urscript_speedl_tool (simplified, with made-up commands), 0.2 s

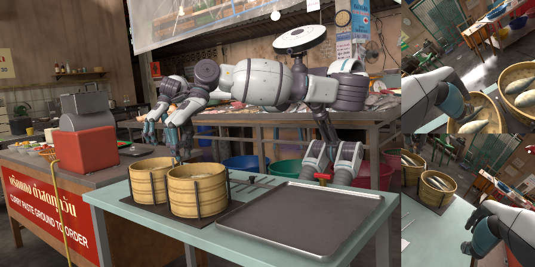R -204 225 1376, 0 100 0, -70 0 -71, 34, tips 21 31 153, 30 85 154, 5 85 154. L -75 203 943, 0 100 1, 70 0 72, 2, tips 22 -42 153, 24 -75 155, 9 -54 93. Base. Camera 379, -2 15 99, 99 11 0

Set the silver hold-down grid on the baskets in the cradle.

right: speedl(in_tool([0.000, 0.000, 0.000, 0.00, 0.00, 0.00]), a=5)
right: rq_move(183)
right: set_thumb([0.000, 0.000, 0.000])
right: set_index([0.000, 0.000, 0.000])
right: set_middle([0.000, 0.000, 0.000])
left: speedl(in_tool([-0.028, 0.022, 0.006, -0.01, -0.12, -0.24]), a=5)
left: rq_move(227)
left: set_thumb([0.000, 0.034, 0.000])
left: set_index([-0.005, -0.031, 0.000])
left: set_middle([0.000, 0.000, 0.000])
set_base([0.000, 0.000, 0.00])
